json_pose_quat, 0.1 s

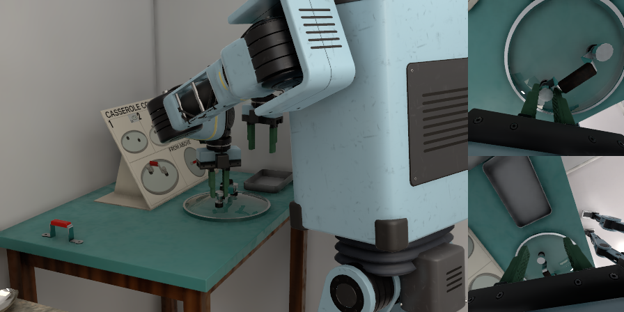R 521 -170 148, 1 -1 -100, -96 -27 0, 60. L 483 15 58, 0 0 -100, -38 -93 0, 23. Base. Camera -700 906 528, 76 -60 -24, -62 -78 0
{"right": {"position": [0.521, -0.170, 0.148], "rotation": [0.001, 0.796, -0.605, 0.004], "gripper": 0.060}, "left": {"position": [0.483, 0.015, 0.058], "rotation": [0.002, 0.981, -0.193, 0.002], "gripper": 0.023}, "base": [0.000, 0.000, 0.000]}

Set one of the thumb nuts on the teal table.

{"left": {"position": [0.483, 0.015, 0.060], "gripper": 0.013}}
